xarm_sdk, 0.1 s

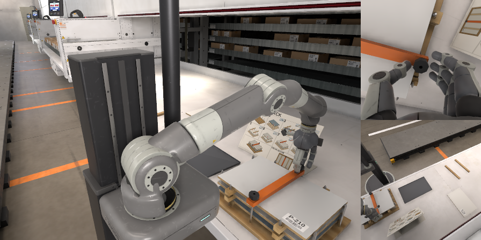R 104 740 723, 0 0 -100, -19 98 0, 48, tips 0 -37 176, 30 34 178, 0 34 178, -30 34 178. Base. Camera 503 -238 1342, -73 55 -39, 61 79 -1
arm.set_servo_cartesian([104.4, 739.6, 723.0, 179.8, 0.1, -169.1])
arm.set_gripper_position(265)
arm.move_thumb(0.0, -36.6, 175.8)
arm.move_index(30.3, 34.2, 177.9)
arm.move_middle(0.0, 34.3, 177.7)
arm.move_ring(-30.3, 34.4, 177.8)
base.move(0.0, 0.0, 0.0)

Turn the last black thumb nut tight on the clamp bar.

arm.set_servo_cartesian([105.1, 739.5, 723.0, 180.1, 0.2, -144.3])
arm.set_gripper_position(268)
arm.move_thumb(0.0, -37.1, 175.8)
arm.move_index(30.3, 34.4, 177.7)
arm.move_middle(0.0, 34.4, 177.6)
arm.move_ring(-30.3, 34.5, 177.7)
base.move(0.1, 0.0, 0.0)
